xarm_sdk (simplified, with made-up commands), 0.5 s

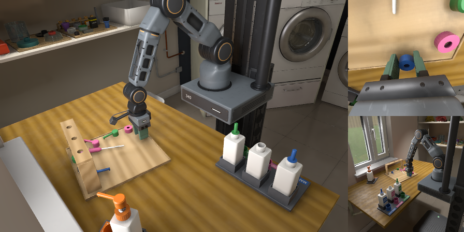R 459 -40 34, 0 0 -100, -10 -99 0, 35. Base. Camera 849 693 647, -51 -66 -55, -77 64 -5
arm.set_servo_cartesian([459.0, -40.1, 33.8, -180.0, -0.1, -6.0])
arm.set_gripper_position(316)
base.move(0.0, 0.0, 0.0)

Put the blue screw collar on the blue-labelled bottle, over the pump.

arm.set_servo_cartesian([448.0, 60.5, 81.2, -179.8, 0.1, 22.4])
arm.set_gripper_position(305)
